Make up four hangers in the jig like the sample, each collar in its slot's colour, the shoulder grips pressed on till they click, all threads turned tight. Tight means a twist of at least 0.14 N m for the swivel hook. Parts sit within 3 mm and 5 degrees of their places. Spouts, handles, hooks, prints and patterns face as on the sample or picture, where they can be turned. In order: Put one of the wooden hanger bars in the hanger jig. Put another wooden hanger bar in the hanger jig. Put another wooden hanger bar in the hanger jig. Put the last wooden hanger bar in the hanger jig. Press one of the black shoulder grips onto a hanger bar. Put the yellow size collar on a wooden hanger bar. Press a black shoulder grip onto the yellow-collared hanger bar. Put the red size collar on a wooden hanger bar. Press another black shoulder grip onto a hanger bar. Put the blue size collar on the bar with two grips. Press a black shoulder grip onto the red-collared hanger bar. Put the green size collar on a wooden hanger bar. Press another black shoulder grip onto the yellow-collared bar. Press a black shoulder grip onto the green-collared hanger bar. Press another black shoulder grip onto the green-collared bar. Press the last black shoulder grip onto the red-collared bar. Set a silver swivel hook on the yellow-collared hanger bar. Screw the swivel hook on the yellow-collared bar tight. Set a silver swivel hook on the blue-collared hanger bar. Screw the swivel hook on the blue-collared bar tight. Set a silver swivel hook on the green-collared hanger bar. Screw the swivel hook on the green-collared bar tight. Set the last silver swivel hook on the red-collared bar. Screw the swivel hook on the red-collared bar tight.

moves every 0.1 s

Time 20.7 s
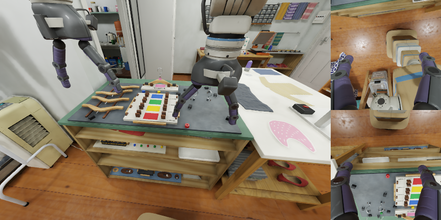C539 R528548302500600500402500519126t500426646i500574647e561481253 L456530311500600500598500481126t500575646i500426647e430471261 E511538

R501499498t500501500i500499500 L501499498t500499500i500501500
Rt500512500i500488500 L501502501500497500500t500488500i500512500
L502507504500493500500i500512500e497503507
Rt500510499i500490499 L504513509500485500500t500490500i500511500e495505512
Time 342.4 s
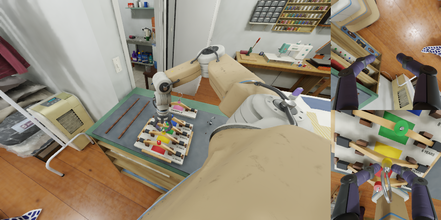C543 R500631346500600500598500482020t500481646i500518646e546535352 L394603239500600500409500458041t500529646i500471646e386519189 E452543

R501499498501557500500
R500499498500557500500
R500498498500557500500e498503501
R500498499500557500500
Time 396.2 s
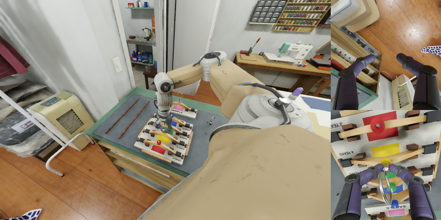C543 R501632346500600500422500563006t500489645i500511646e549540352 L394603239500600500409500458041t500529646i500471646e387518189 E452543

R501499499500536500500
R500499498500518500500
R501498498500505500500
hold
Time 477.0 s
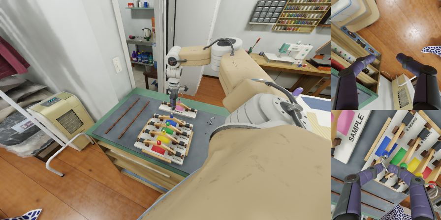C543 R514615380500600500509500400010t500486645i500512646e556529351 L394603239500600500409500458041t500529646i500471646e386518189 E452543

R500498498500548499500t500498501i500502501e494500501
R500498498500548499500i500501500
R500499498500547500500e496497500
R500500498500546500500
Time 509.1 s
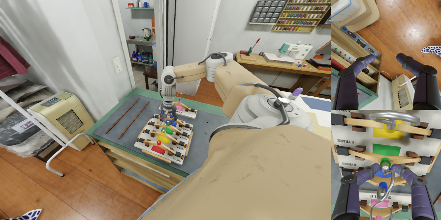C543 R507631363500600500402500520021t500481646i500518647e555540352 L394604239500600500409500458041t500529646i500471646e387518189 E452543

R501499498500442500500
R501498499501442500500
R500498499500442500500
R500498498500443500500
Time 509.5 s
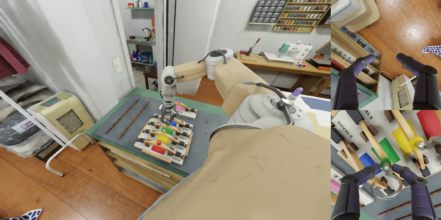C543 R507631363500600500419500442021t500481646i500518647e554538352 L394604239500600500409500458041t500529646i500471646e387518189 E452543

R500498498500443500500
R501498499500443500500e495493500
R500499499500442500500
R500498499501442500500
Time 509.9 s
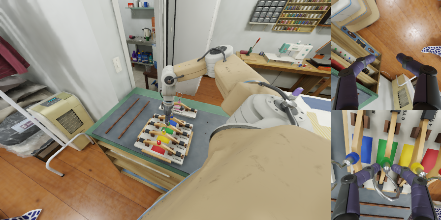C543 R507631363500600500487500401021t500481646i500518647e553535352 L394603239500600500409500458041t500529646i500471646e387518189 E452543

R500498498501442500500
R501498498500443500500
R501498498500443500500e495492500
R500498499500442500500e494495500
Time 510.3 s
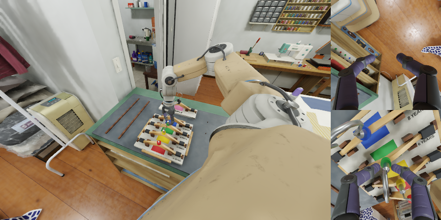C543 R507631363500600500564500423021t500481646i500518647e553534352 L394604239500600500409500458041t500529646i500471646e387518189 E452543

R500498499500442500500
R501499498500443500500
R500498498500443500500e497504500
R500499498500446500500
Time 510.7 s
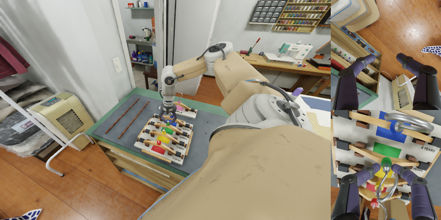C543 R507631363500600500600500494021t500481646i500518647e552533352 L394603239500600500409500458041t500529646i500471646e387517189 E452543

R501499499500452500500
R500498499501465500500
R500498498501483500500
R501498498500495500500
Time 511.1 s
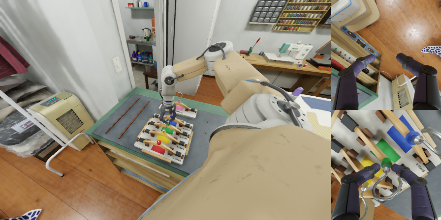C543 R507631363500600500594500534021t500481646i500518647e552532352 L394603239500600500409500458041t500529646i500471646e387518189 E452543

hold
R501498499500500500500
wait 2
R500499498500499500500t500505500i500494499
R500499498500498500500
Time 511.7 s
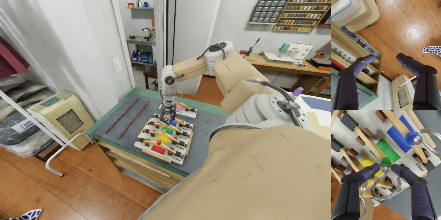C543 R507630363500600500594500535018t500482646i500517647e552532352 L394603239500600500409500458041t500529646i500471646e387518189 E452543

R500499498t500505500i500494500
Rt500505500i500495500
R500499498t500501500i500499500
R500500498500503500500t500512495i500481491
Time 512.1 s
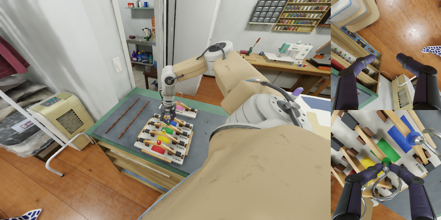C543 R507631363500600500593500536010t500487646i500513647e552532352 L394603239500600500409500458041t500529646i500471646e387518189 E452543

R500500499500517500500t500524487i500465478
R500499499500533500500t500531479i500456466
R501499499500547500500t500530480i500457467
R501498499500554500500t500530480i500456467
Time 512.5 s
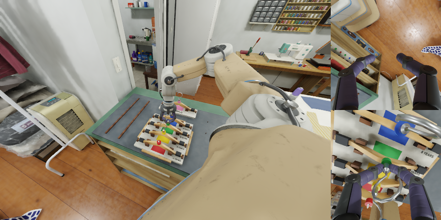C543 R507631363500600500599500487006t500489645i500511646e553534352 L394603239500600500409500458041t500529646i500471646e387518189 E452543

R501498499500557500500t500530481
R500498499501559500500e499503501
R500498498501559500500
R500498498500557500500
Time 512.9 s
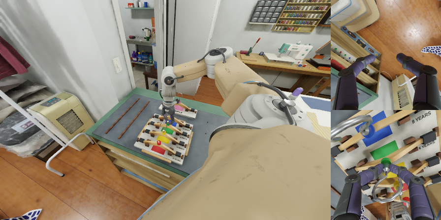C543 R507632363500600500557500418006t500489645i500512646e554537352 L394604239500600500409500458041t500529646i500471646e387518189 E452543

R501499498500557500500
R501498499500558500500
R500498499500557500500
R501498499500557500500e498503501
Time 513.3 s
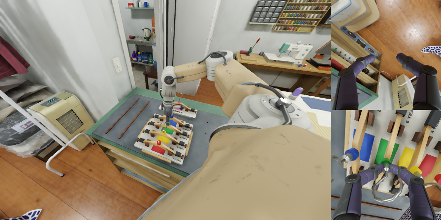C543 R507632363500600500479500402006t500489645i500512646e555539352 L394604239500600500409500458041t500529646i500471646e387518189 E452543

R501498498501558500500
R501498498500558500500
R501498498500559500500
R500498499500557500500
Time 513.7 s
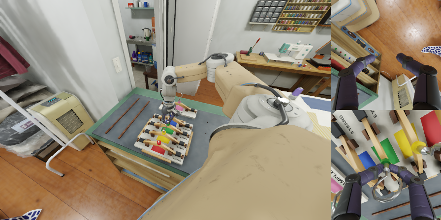C543 R508632363500600500414500449006t500489645i500512646e555541352 L394603239500600500409500458041t500529646i500471646e387518189 E452543

R500498498500557500500e496501501
R500498498500558500500e494496502
R500498498500558500500
R500498498500558500500
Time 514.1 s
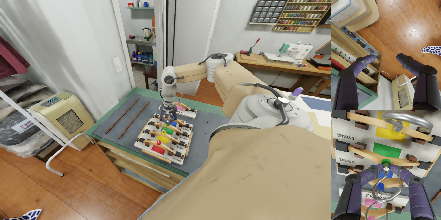C543 R508632363500600500404500528006t500489645i500512646e555541352 L394604239500600500409500458041t500529646i500471646e387518189 E452543

R501499498500557500500e498501500
R500498499500557500500e495496501
R500498498500553500500
R500498498500544500500
